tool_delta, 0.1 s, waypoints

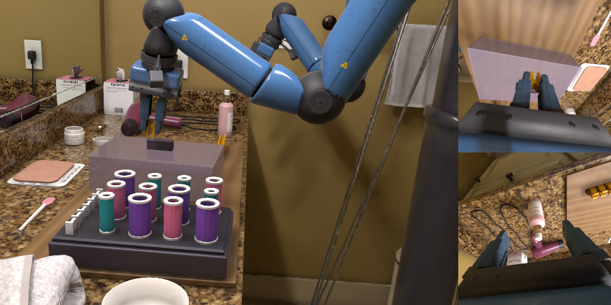R 83 203 1483, -39 92 6, -16 0 -99, 94. L -145 227 911, -12 97 20, -99 -13 6, 18. Base. Camera 399, 2 29 96, 100 -6 0

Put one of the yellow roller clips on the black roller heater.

R500499499500501499500 L569535485503499499492 B500500500
